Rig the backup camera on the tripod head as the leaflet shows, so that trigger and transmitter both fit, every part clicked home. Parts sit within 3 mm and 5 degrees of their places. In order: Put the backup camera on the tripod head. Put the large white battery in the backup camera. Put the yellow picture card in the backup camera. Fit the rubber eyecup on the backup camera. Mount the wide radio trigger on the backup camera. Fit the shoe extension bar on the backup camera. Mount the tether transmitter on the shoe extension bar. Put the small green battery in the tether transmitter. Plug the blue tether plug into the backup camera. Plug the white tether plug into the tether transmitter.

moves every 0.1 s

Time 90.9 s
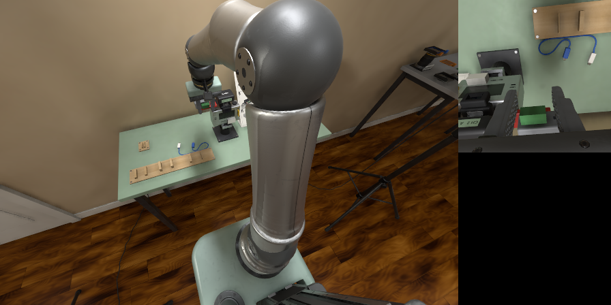C554 R479610380496599516405501468039e515521294

R485534485511510501500
R479542491512512501500
R479542496513512502495
R480543503513512502500
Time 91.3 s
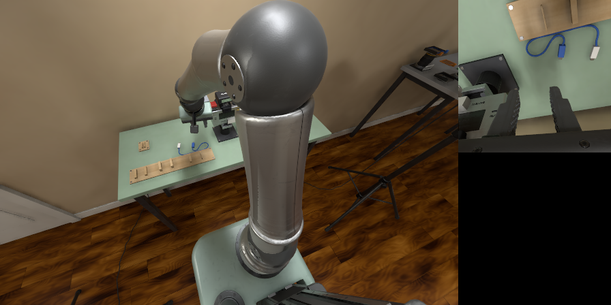C554 R470629377498594535401503485034e511521292

R479542505513511501500
R479539501512511501500
R480535496511511502500
R480532491511511502500
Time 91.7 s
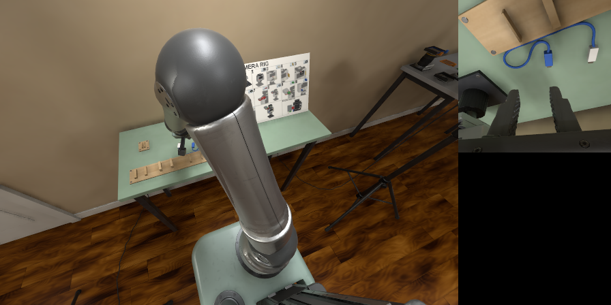C554 R461646376503586550400503502034e493527295

R480531487511510501500e441523478
R484526491510508501500e448524479
R492522502506506501500e459524487
R497515506503503501500e474518495
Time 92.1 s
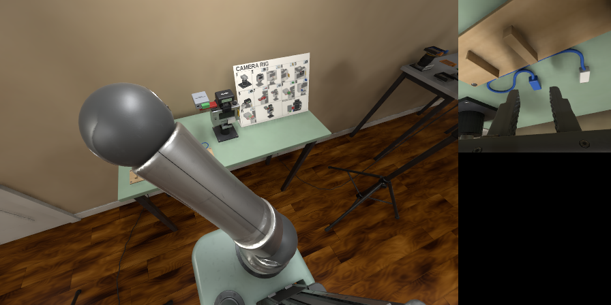C554 R456657374508580560401501513034e471537287

Re490508499
R500500501
R500500500
hold
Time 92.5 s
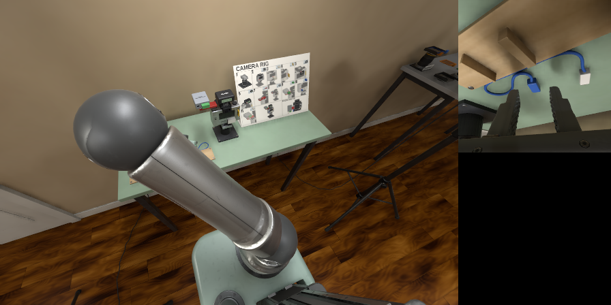C554 R456657375508580560401500513034e469539287

R501505505500498500500
R502512514499496500500
R503515517499495500500
R503512514
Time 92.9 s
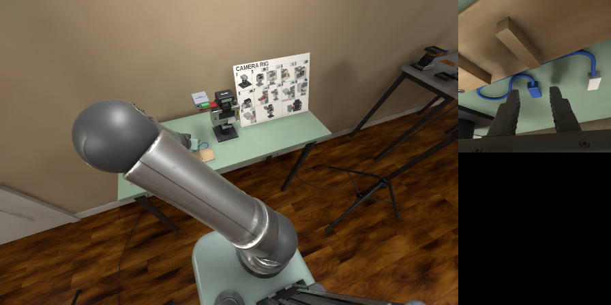C554 R457662380505580560400500508034e463544289

R500508509
R501506507
R500503504
R499501501
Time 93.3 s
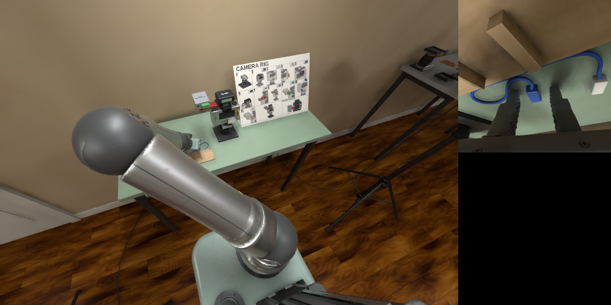C554 R457664383505580560400500508034e460548290

R500501501500500500466
hold
hold
hold
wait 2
